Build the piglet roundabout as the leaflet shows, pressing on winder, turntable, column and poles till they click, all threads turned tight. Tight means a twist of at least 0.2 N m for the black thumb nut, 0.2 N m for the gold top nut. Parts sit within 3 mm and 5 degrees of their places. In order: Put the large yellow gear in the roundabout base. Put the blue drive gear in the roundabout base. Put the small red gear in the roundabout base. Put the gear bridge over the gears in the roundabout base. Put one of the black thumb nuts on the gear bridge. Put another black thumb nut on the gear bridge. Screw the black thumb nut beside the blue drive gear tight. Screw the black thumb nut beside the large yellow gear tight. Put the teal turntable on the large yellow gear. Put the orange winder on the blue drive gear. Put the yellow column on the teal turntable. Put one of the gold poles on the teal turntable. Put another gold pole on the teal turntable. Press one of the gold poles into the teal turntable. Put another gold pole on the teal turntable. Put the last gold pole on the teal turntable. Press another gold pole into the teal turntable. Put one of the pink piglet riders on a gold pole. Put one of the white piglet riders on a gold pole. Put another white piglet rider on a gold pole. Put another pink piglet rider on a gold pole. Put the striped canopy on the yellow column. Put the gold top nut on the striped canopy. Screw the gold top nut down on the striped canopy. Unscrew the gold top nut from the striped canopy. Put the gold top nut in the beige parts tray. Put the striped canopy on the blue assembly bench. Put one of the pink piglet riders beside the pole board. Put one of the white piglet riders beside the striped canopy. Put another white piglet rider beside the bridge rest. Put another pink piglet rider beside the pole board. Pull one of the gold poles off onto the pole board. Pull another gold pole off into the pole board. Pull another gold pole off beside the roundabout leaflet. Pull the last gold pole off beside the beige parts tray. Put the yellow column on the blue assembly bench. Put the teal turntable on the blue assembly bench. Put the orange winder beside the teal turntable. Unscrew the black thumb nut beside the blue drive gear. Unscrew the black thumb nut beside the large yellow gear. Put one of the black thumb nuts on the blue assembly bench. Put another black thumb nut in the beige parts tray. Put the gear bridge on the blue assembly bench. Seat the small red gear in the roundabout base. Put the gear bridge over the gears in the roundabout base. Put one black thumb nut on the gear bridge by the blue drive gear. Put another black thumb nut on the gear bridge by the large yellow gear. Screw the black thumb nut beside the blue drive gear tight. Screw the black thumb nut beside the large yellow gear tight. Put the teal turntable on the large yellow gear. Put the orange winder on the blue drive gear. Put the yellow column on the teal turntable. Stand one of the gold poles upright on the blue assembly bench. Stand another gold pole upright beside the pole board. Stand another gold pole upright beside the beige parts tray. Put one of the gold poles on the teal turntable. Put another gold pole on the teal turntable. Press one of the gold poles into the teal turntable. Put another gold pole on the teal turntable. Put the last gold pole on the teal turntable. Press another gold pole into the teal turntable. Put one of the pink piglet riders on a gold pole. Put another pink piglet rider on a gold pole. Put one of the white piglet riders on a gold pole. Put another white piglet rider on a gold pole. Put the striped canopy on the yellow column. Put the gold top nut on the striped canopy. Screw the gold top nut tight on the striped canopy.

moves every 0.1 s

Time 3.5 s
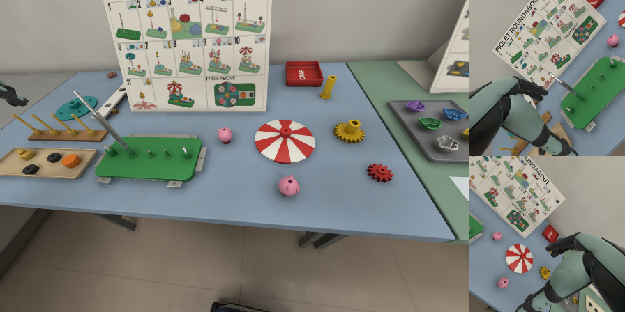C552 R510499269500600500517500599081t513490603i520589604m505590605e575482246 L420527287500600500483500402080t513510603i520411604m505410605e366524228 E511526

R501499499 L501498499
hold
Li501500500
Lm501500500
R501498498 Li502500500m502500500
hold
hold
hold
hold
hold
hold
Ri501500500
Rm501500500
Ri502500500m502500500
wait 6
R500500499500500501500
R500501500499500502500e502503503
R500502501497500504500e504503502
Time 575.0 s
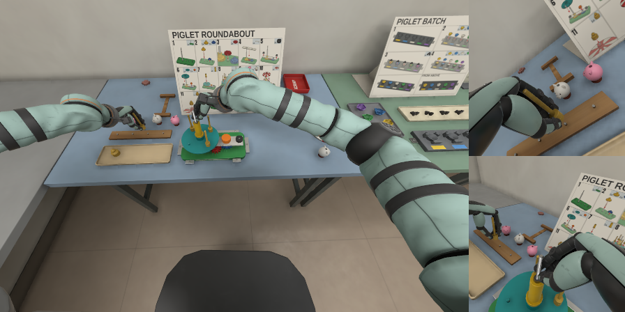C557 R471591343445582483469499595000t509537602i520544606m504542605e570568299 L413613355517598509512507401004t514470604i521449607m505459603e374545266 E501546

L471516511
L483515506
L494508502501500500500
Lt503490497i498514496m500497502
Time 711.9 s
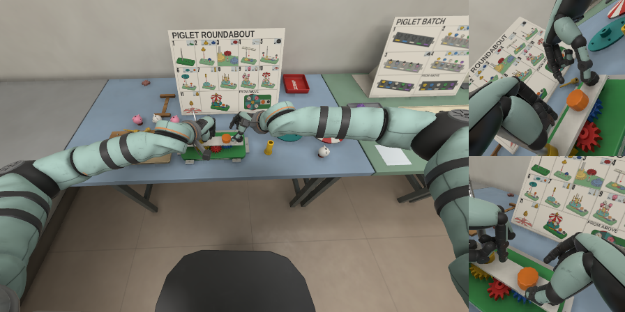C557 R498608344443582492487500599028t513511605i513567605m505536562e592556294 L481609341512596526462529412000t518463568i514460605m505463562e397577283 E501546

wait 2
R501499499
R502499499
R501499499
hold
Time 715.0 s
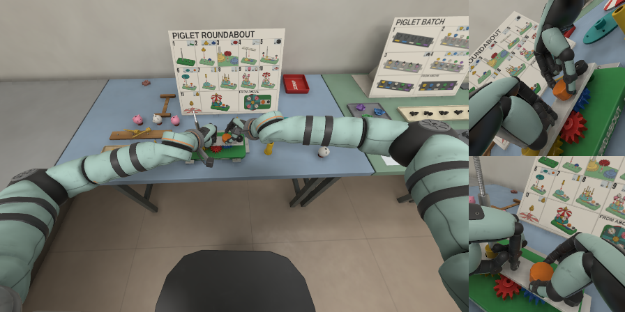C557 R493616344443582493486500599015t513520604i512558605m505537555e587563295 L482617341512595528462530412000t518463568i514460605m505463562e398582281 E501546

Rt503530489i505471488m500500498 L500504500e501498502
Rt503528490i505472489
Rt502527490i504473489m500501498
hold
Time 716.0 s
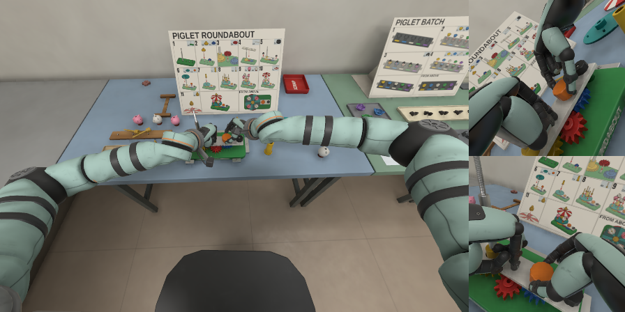C557 R493615344443582493486500599016t513520604i512559605m505538553e587563296 L482617342512595528462530412000t518463568i514460605m505463562e398582282 E501546

R501494499
R501493499t502527490i504473489 Li500499500
R501493500
R501492500t503528490i503471488
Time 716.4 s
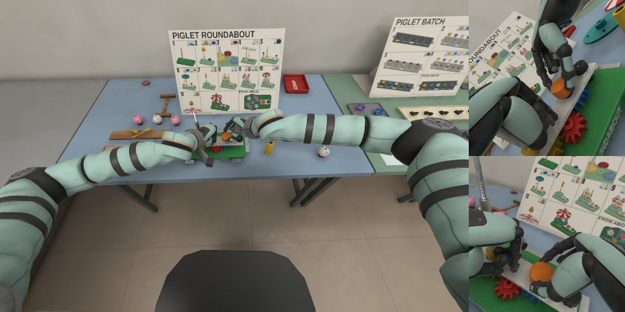C557 R493614344443582492487500599015t511520604i520558606m505538553e588562295 L482617342512595528462530412000t518463568i515461604m505463562e398581282 E501546

R501491499t506533486i498467484 Li500499500
R502495499t510534485i498467483
Rt511535485
R500499499t510534486i504468485
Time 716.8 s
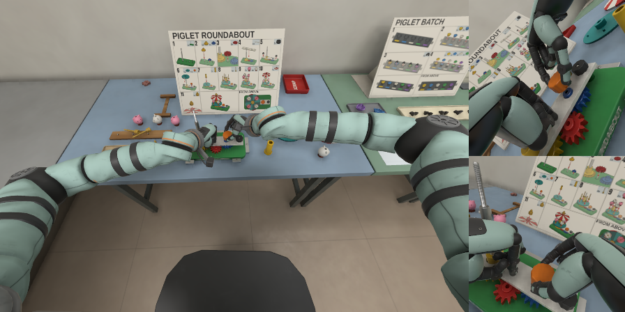C557 R493612345443582493487500599015t511520604i514558605m505538553e588560296 L482617342512595528462530412000t518463568i515461604m505463562e398582282 E501546

R500498499t508533486i504469486
Rt505532487i504470487
Rt503531488i505472488
Rt501526491i504476491
Rt500523493i503479493 L500502499
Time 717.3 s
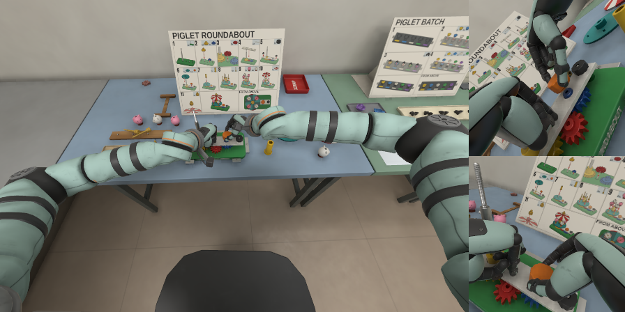C557 R493612344443582493486500599016t516520604i512558605m505538553e588560296 L482617342512595528462530412000t518463568i515461604m505463562e398582282 E501546

R501497499t500521494i503481494 L500500499
R505489498t499519495i503483495e504489500 L500498498i499498500
R513481496500501500500t500518495i503484495 L500494498
R530483493501504500500t500517496i503485496 L500482497
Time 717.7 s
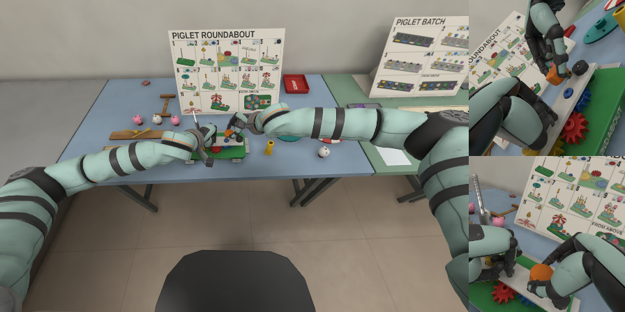C557 R496608343443582493487500599017t514519605i512558605m505538553e591556294 L482617341511596527462530412000t518463568i515461604m505463562e398581281 E501546

R546490490502506500500i502486496 L498473493499502501500i500499500
R553494488501506500500t500516496 L490478477497508502500
R553495489501507500500 L482487461495513503500i500499500
R552495489501507500500t500515496i502487496e536488470 L477492455494516504500i500499500
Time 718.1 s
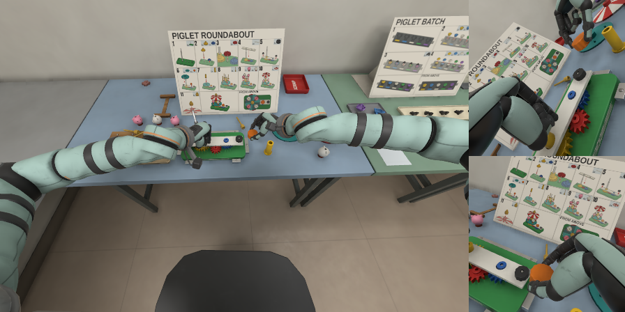C557 R517605340443582501497497600017t514519605i512558605m505538553e608554283 L477608332511597523452525416000t518463568i515462604m505463562e389573279 E501546

R552496489501506499500e533485468 L476494459493517504500i500499500
R552501489501507499500e529490466 L475494474493517505500i500499500
R551508489502507500500e524496466 L475493492493518505500i499500500
R546522490502507500500e519505470 L475493512494518505500i499500500
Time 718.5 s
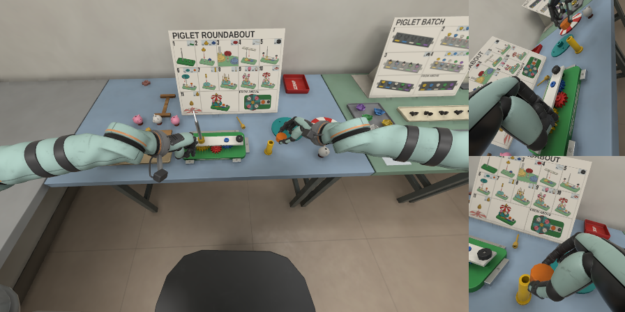C557 R540605335444582509508494600017t513519604i513558605m505538553e622549268 L466606320509599511430514430000t518463568i515462604m505463562e378558271 E501546

R538532492501507499500 L474493529494517505500i500499501
R526532495500505499500 L473492541495516506500i500498501
R515527496500503500500 L475492545496516505500
R507515497i502487497 L481497535497513503500
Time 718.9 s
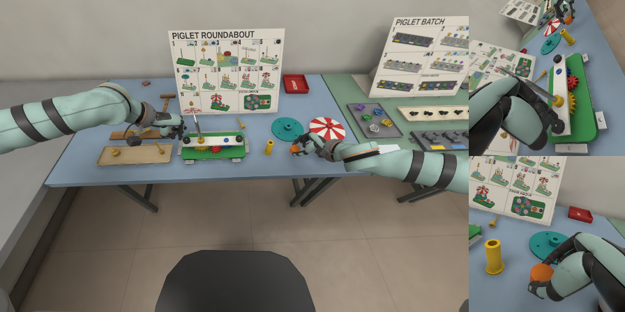C557 R553619333445582514515494599017t513519604i513558605m505538553e626556260 L455603337502600502414503449000t518463568i515460605m505463562e380550276 E501546

L487503522498509503500
L493502511
L498500502500501501500
hold
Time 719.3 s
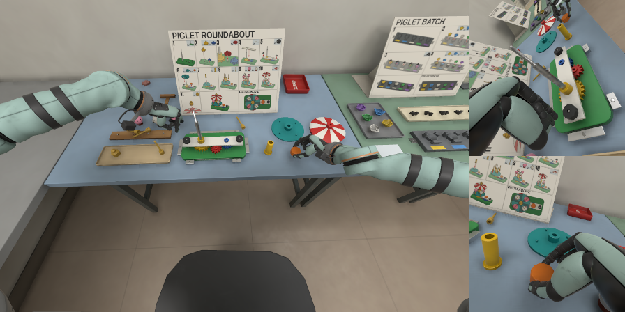C557 R553620333445582514516493599016t513519604i513559605m505538553e626557259 L451604343500600500410500456000t518463568i515460605m505463562e383552279 E501546

R500499499
hold
hold
hold
L501499499
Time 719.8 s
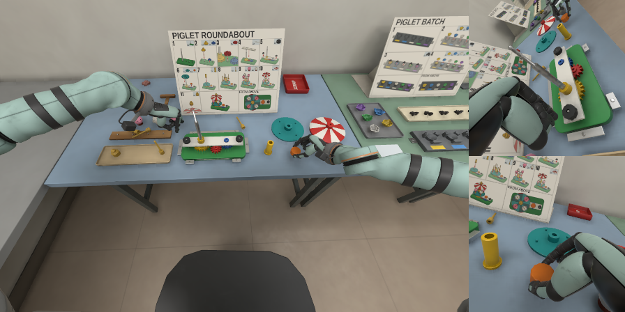C557 R553620333445582514516493599016t513519604i513559605m505538553e626557259 L451605343499600500410499456000t518463568i515460605m505463562e383552279 E501546

hold
hold
hold
R499507499501501501500
R498514499
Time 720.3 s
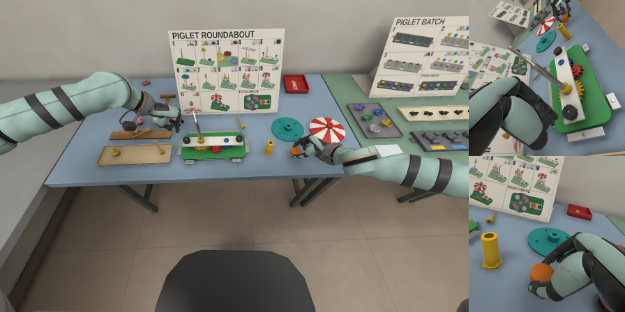C557 R553622333444582515516493598016t513519604i513559605m505538553e626558259 L452605343499600500410500456000t518463568i515460605m505463562e383552279 E501546

R499513499501500501500
R500507499
R500502499
R500500499
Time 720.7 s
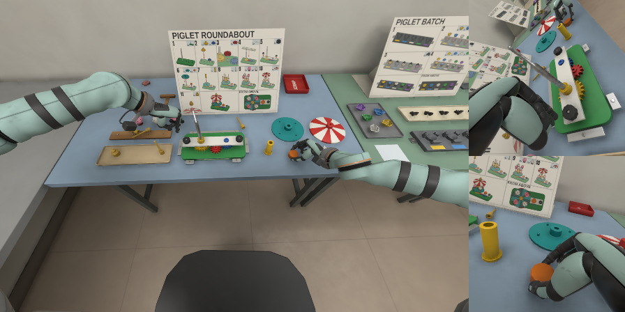C557 R553626333444581516516492598016t513519604i513559605m505538553e625562259 L452605343499600500410499456000t518463568i515460605m505463562e383552279 E501546

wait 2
Rt500507499i500493499
Rt499500500i500500501
R500499499t500499500i500501500
Rt500498500i500501500
Rt500498500i500502499
Rt500497500i500503500
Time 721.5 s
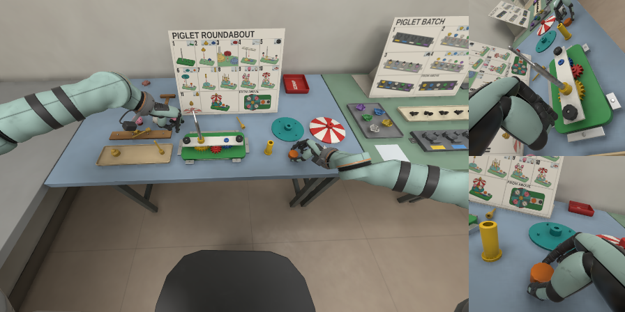C557 R553626333444581516516492598021t513517605i513561605m505538553e625562259 L452605343499600500410499456000t518463568i515460605m505463562e383552279 E501546

Rt500493500i500507500m500499504
Rm500498506
Rm500499507
Rm500500505
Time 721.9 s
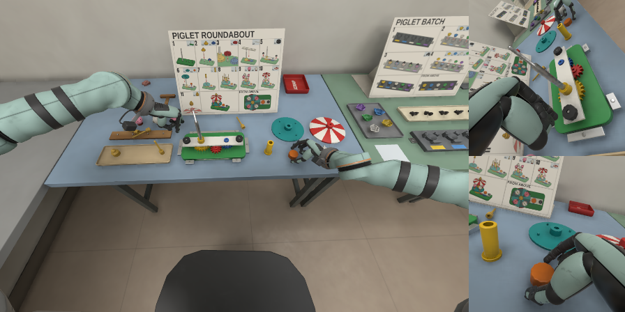C557 R553626333444581516516492598029t513511605i513568605m505536559e625562259 L452605343499600500410500456000t518463568i515460605m505463562e383552279 E501546

Rm500500504
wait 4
R500498499
hold
R499498499
R503492498
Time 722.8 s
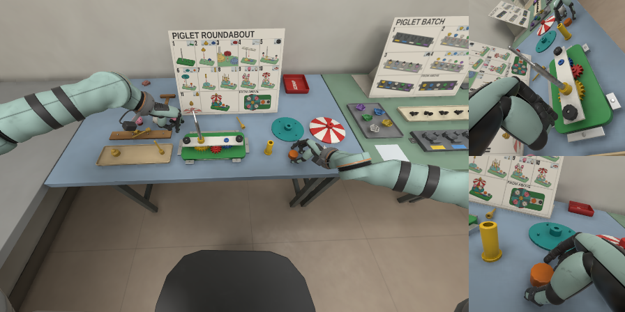C557 R553626333444581516516492598029t513510605i513568605m505536562e625562259 L452605343499600500410499456000t518463568i515460605m505463562e383552279 E501546

R509481497
R504475498500500498500
R489474501499500494500
R472477506497499489500e486485531
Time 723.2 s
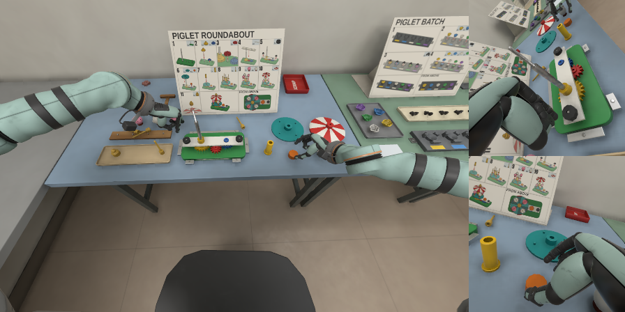C557 R553617333447583515516492598029t513510605i513568605m505536562e626555260 L451605343499600500410499456000t518463568i515460605m505463562e383552279 E501546

R458482509496498486500e474493545 L499499499
R452485510496498484500e465498550
R450486510496498484500e458499550
R450486510497498484500e451495549
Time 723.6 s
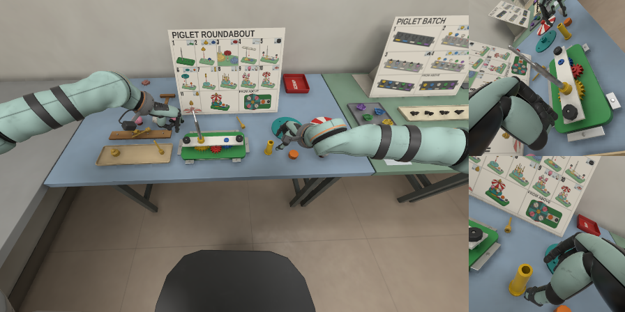C557 R534610337467594509512495599029t513510605i513568605m505536562e612552280 L452604343499600500410499456000t518463568i515460605m505463562e383552279 E501546

R451486510497498484500
R451486510497498484500
R451486511497498484500
R457490509497499487500
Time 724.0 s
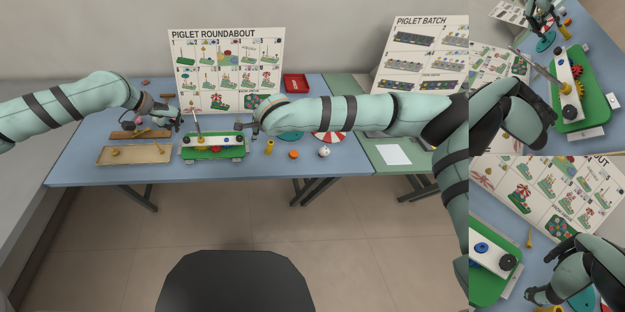C557 R513605342490600503508498600029t513510605i513568605m505536562e587548297 L452604343499600500410499456000t518463568i515460605m505463562e383552278 E501546

R469498506498499490500
R483501503499499494500
R494500500
hold
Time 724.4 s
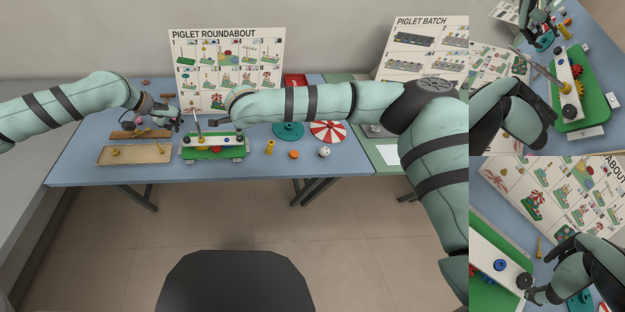C557 R504605344501600500507500600029t513510605i513568605m505536562e574547301 L452604342500600500410500456000t518463568i515460605m505463562e384552278 E501546

hold
hold
R501499499 Lt500500502i499497501m500500501
Lt499502514i499485503m500499509
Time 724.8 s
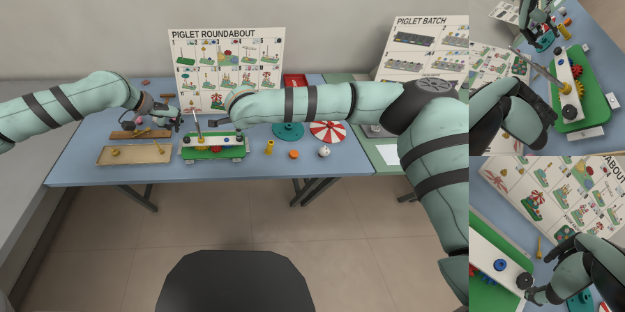C557 R504605344500600500507500600029t513510605i513568605m505536562e574547301 L452604342500600500410500456000t518463568i515459605m505463562e383552278 E501546

Lt497516532i501473504m499488529
Lt496536534i502459500m499463540
Lt496544522i505466498m500451532
Li505476496m501459515
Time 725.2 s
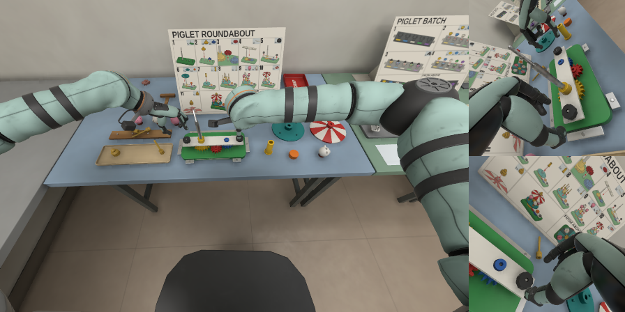C557 R504605344500600500507500600029t513510605i513568605m505536562e574547301 L452604342500600500410500456051t514492605i516422607m504434603e383552278 E501546

Lt499518499m502476502
Lt500507498i502494498m501491499
hold
Ri500501500m500500501
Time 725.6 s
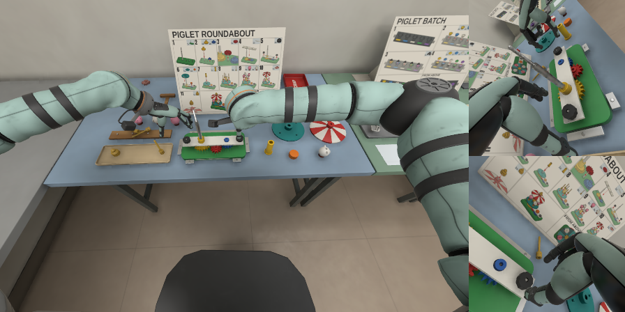C557 R504605344500600500507500600029t513510605i513568605m505536562e574547301 L452604342500600500410500456080t513510603i520413605m505411605e383552278 E501546

Rt499495501i501507501m499501510
Rt499488501i504514501m499510528
Rt500483499i505517499m499535540
Rt500484498i506514498m501547533
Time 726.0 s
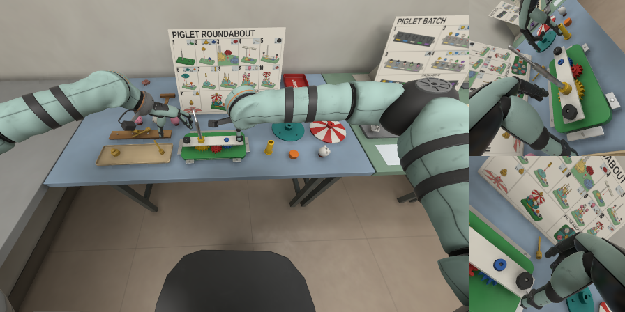C557 R504605344500600500507500600051t512499606i516581606m504545590e574547301 L452604342500600500410500456080t513510603i520414605m505411605e383552278 E501546

Rm501543516
Rm501526502
hold
hold
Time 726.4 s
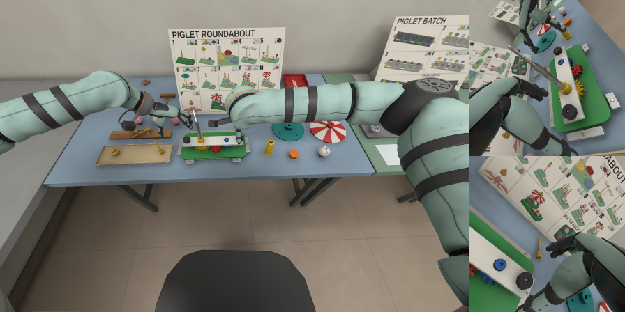C557 R504605344500600500507500600081t512490603i520589604m505588605e574547301 L452604342500600500410500456080t513510603i520413605m505411605e383552278 E501546

hold
hold
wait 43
R501506499t500508501i500494501m500495500 Lt500491501i500504500m500505500
R502513499t500514501i500488501m500490500 Lt500486501i500509500m500510500
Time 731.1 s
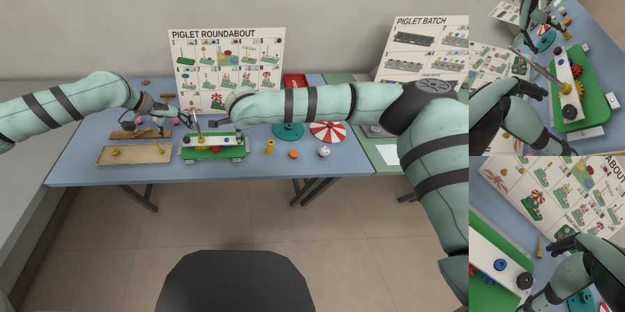C557 R504607344500600500507500600081t512491604i520588605m505589605e574548301 L452604343500600500410500456080t513509604i520414605m505412605e383552279 E501546

R502516499t500516501i500486501m500487500 Lt500484501i500511500m500513500
R501516499t500513500i500488500m500487500 Lt500487500m500513500
R501512499t500513500i500489500m500488500 Lt500487500i500508499m500512500
R501509498t500512500i500489500m500488500 Lt500493500i500511500m500512500
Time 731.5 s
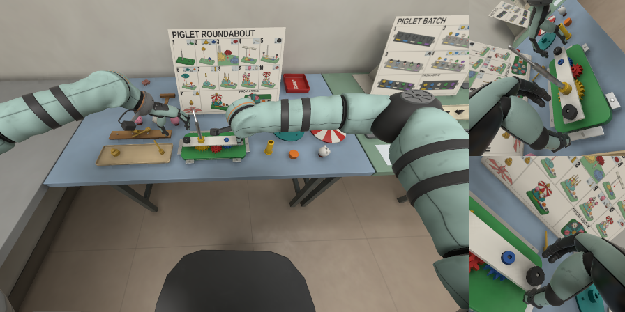C557 R504614344500600500507500600051t513508604i520571606m505573605e573552301 L452604342500600500410500456052t513491604i520426605m505427605e383552278 E501546

Rt500507500i500490500m500489500 Lt500493500i500512500m500511500
R501500499t500504500i500495500m500495500 Li500505500m500505500
Rt500499500i500499500 Li500505500m500504500
Rt500504500i500498500m500499500 Lt500499500i500501500m500501500
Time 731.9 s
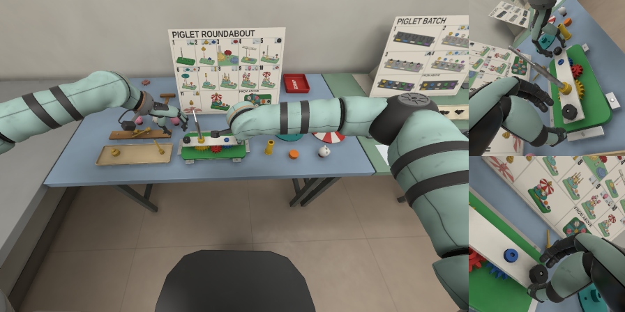C557 R504615344500600500507500600036t513515605i520563606m505564605e573553301 L452604342500600500410500456035t513484604i520437605m505437605e383552278 E501546

Rt500501500i500499500m500498500 Lt500495499i500504499m500503499
Rt500503500i500497500 L502499499t499500500i500501500m500501500
Rt501500500i500500499 L507505499t500495500i500503500m500503500
Rt500499500 L513511499t500501501i500499501m500499501
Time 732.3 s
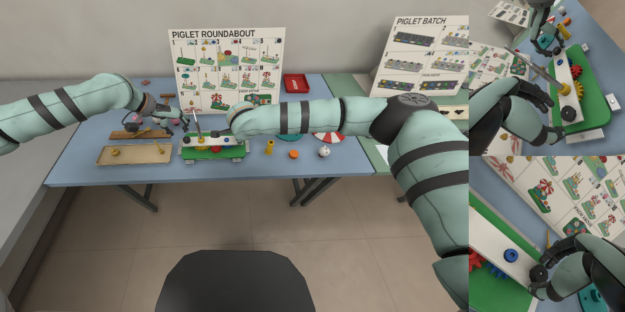C557 R504615344500600500507500600031t513517605i520561605m505562605e573553301 L454606343500600500410500456030t513482604i520439605m505439605e384552279 E501546

Rt500499500i500501500 L514515499t500501500m500499500
L512517499500500499500i500499500m500499500
L507516498t500501500
L502514498
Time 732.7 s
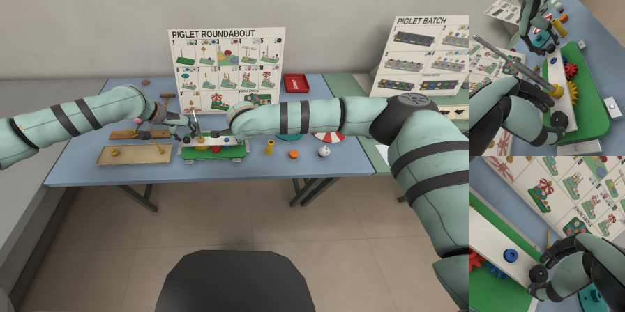C557 R504615344500600500507500600033t513517605i520562605m505562605e573553301 L457614342501600499410500456032t513483604i520438605m505438605e386557281 E501546

L500508499
hold
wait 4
L501497499
hold
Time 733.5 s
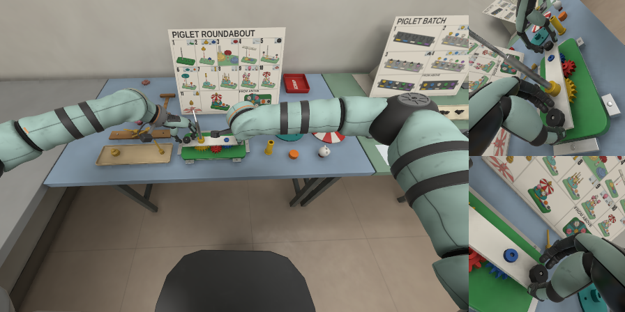C557 R504615344500600500507500600033t513517605i520562605m505562605e573553301 L457615342501600500410500456032t513483605i520438605m505438605e387558281 E501546

hold
hold
R500498498500501501500t500505500i500495500m500495500 L501499498500500501500t500495500i500505500m500505500
hold
Rt500505500i500495500 Lt500495500i500505500
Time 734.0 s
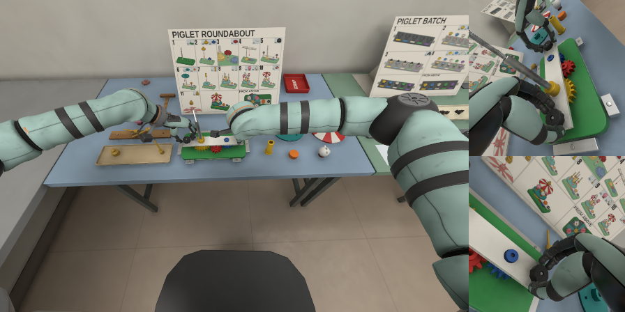C557 R504615344500600500508500600026t513520605i520558605m505559605e573553301 L457616342500600500410500456026t513480605i520442605m505442605e387558281 E501546

R501499499t500505500i500495500m500495500 L501498499501500500500t500495500i500505500m500505500
Rt500504500i500495500m501500500 Lt500501500i500505500m500505500
Rt500500499i500499500 Lt500501500i500505500m500505500
Rt501510497i499495498m500495498 Lt500493498i500503499m500502499
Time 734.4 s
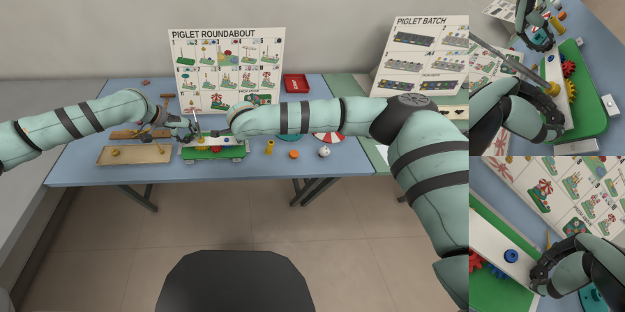C557 R504615344500600500508500600022t513522605i520556606m506558605e573553301 L457615342500600500410500456022t513480605i520446606m505445606e387558281 E501546

R501499499500497500500t502520493i499491496m499490496 L500499499500498500500t501481495i499506498m500506497
R501499499500485500500i499490497e510499498 L500499499500486500500t503472490i498510496m499510495
R501498499500473500500t501518494m499492497 L501498499500472501500t503472489i498512495m499512494
R501498499500467501500t500520493i498490497m500492497 L501498499500467501500i498513495
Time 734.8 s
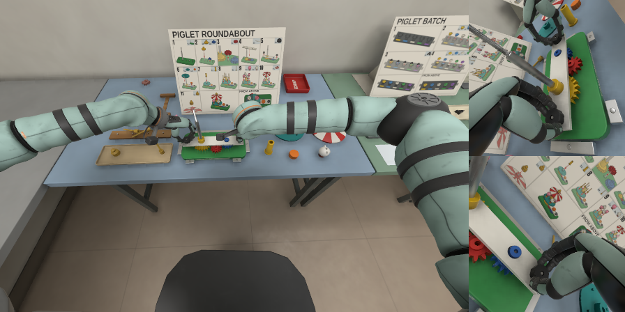C557 R504615344500600500486500599019t516524604i520555605m505556604e578553300 L457616342499600500422499438018t511477604i520446605m505445605e386556281 E501546

R501498499500466501500t499522492i498488496m500491497 L501498499500466500500m500513495
R501498499500465500500t497523491i498486495m500490496 L500498500500465500500t509474490
R500498499500465500500t494522491e511495496 L500498501501465500500t512474490m500514494
R500498499500464501500t492521492m501489496 L499498500501463500500
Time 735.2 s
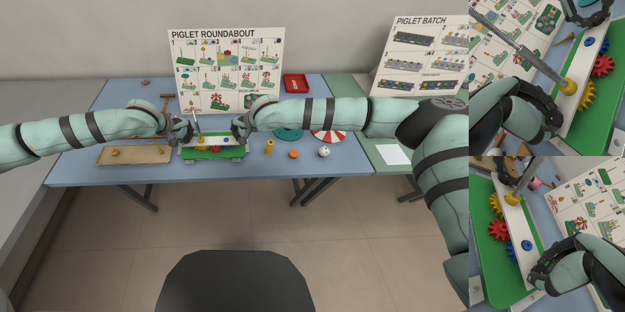C557 R504616344500600500438501579015t521527603i520554605m504555604e585552298 L457616342499600500462499407016t504476603i521448605m506445605e386557281 E501546

R501498499500463501500t491521492 L500498499500462500500t516474490
R501498499500462501500 L502498498500461500500
R501498500500462501500t492522490i498489496 L503498498500461500500t519475490i497513495m499510496
R501498501500462501500 L505498498500462500500
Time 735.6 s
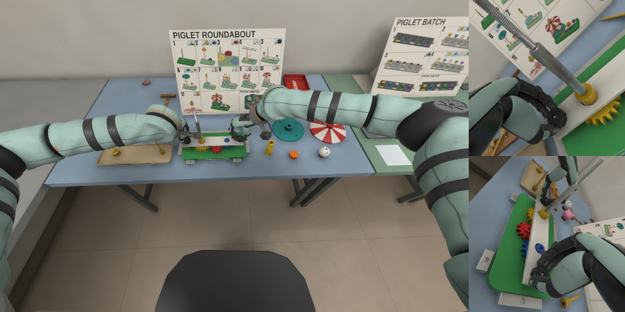C557 R505616344500600500406501533017t516524604i521552604m505555605e586555298 L457616343500600500519500402011t503472602i521447605m506450603e394561287 E501546

R501498501500464501500 L506497499500464500500t511479492i497512496m499507497
R500498501500478501500 L507497499499478500500t511478492i497514496m499508497
R500498501500492501500i498492498m500490496 L508498499499492501500
Li498515495m500509496
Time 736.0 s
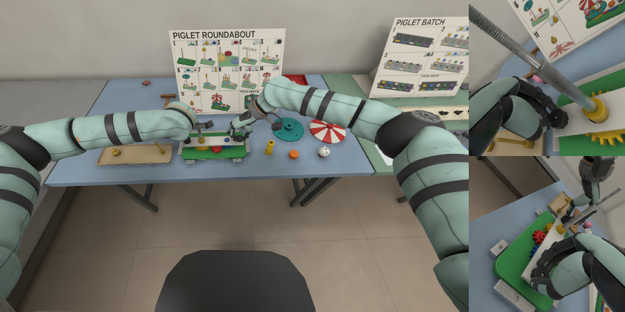C557 R505616344500600500400500499017t514524604i521552604m505555605e581560299 L456616343499600501552501414000t503462599i520448605m504451603e401562292 E501546

hold
R500498501499501500500t497519494i498493498m500492497 L506500499499501499500t512487495
R500498501499503500500t499506498i499498499m500497499 L506500499499504499500t511495499i498509497m500504498
R500498501500509500500t500499500i500501500m500501500 L507500499499510499500t509509503i499499499m501495500
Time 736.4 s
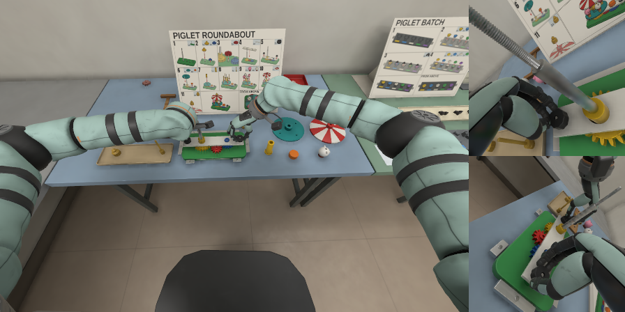C557 R505616344500600499400500500018t514523604i521552605m505555605e581560299 L456616343499600501550501414000t503461599i521448605m504452604e401562292 E501546

R501499501500527500500t500499500i500502500 L507500499499527499500t507519505i500492500m501488502
R502499501500544499500t500499500i500502500m500502500 L506500499499543499500t507522505i500491500m501487502
R501498499500547500500t499499500i500502500m500503500 L505501498499548500500t511522505i499492500
R500498497500544501500t500496500i500504500m500505500e501488501 L503502497499547500500t514520503i499497500
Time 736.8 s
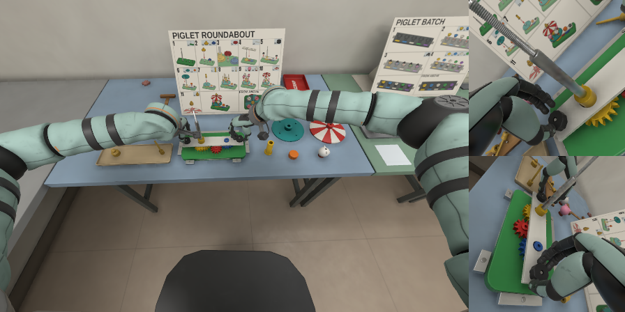C557 R504616344501600499415501552024t514521604i521556605m505558605e585551298 L457615343499600500499500400022t504474602i520439605m505439605e391561285 E501546

R500498498500546501500t499497500i499505500e496506501 L501503496499548499500t516518502m500499500
R501498500501550500500 L500501498499550499500t509508501
R500497500501552500500m500500501 L500498499499552499500t500497500
R499498499501552500500m500499500 L500497499500551498500t495493500
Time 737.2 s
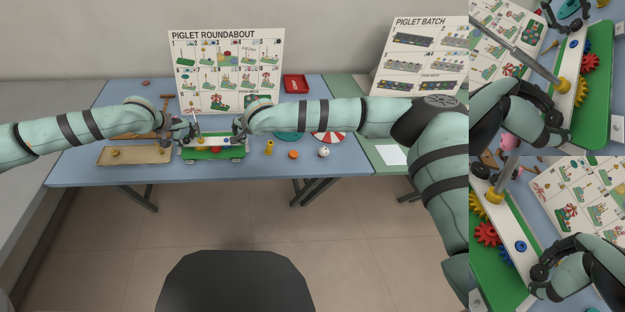C557 R504616344499600499472501596031t513518604i520561605m505562605e580553299 L457616342497600499431497428038t518489605i520439605m505438605e386556281 E501546

R500498499501539499500 L501497500500539497500t495493500
R501498499501518499500 L502497500500519498500
hold
R501498498
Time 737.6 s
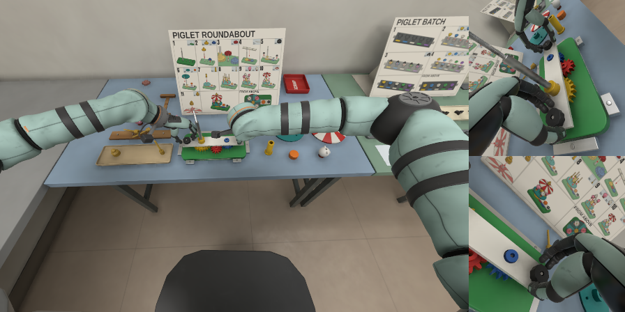C557 R504616344499600500507500600031t513518604i520561605m505561605e574553301 L457616342499600500410499456031t513483605i520439605m505438605e387557281 E501546

R501498498500500499500 L501498499
hold
hold
R500498500t499504500i500495500m500495500 L500498499500500499500t500495500i500505500m500505500
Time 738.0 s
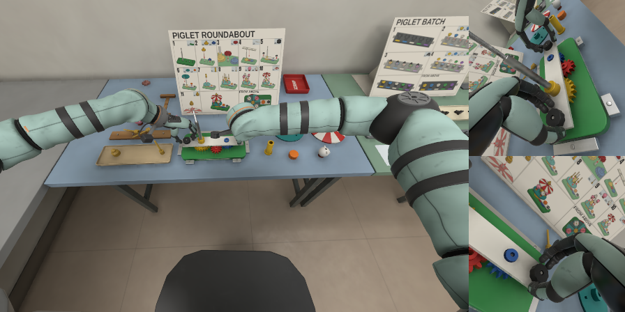C557 R504616344500600500507500600031t513518604i520561605m505561605e573553301 L457616343499600500410499456031t513483605i520439605m505438605e387557282 E501546

R500498500499500500500
Ri500495500 Lt500495500i500505500m500505500
R501499499500497500500t500503500i500496500m500500501 L500498499500496500500t500499500i500501500m500501500
R501499499500479500500t500501500i500499500m500499500 L500499499500479501500t500495498i500501499m500501499
